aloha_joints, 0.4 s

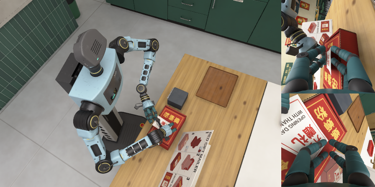R joints 13 33 -38 110 51 -58 5, 449 -46 885, 31 60 -74, 72 36 59, 4, tips 18 -10 131, 19 10 131, -19 11 131, -19 -7 130. L joints 41 47 -107 122 122 35 -66, 326 -33 905, 55 -78 -29, -36 9 -93, 12, tips 18 14 131, 19 -14 131, -19 -14 131, -19 15 131. Torso joints 768. Base. Camera 500 -453 2088, -23 44 -87, 95 28 -11
[0.723, 0.820, -1.867, 2.128, 2.128, 0.610, -1.146, 0.11, 0.018, 0.014, 0.131, 0.019, -0.014, 0.131, -0.019, -0.014, 0.131, -0.019, 0.015, 0.131, 0.232, 0.584, -0.664, 1.917, 0.883, -1.017, 0.079, 0.04, 0.018, -0.010, 0.131, 0.019, 0.010, 0.131, -0.019, 0.011, 0.131, -0.019, -0.007, 0.130, 0.768, 0.000, 0.000, 0.000]

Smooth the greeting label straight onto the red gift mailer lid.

[0.716, 0.828, -1.871, 2.138, 2.119, 0.616, -1.149, 0.11, 0.018, 0.014, 0.131, 0.019, -0.015, 0.131, -0.019, -0.014, 0.131, -0.019, 0.014, 0.131, 0.233, 0.577, -0.669, 1.893, 0.895, -1.014, 0.068, 0.04, 0.018, -0.010, 0.131, 0.019, 0.010, 0.131, -0.019, 0.010, 0.131, -0.019, -0.048, 0.135, 0.767, 0.000, 0.000, 0.000]
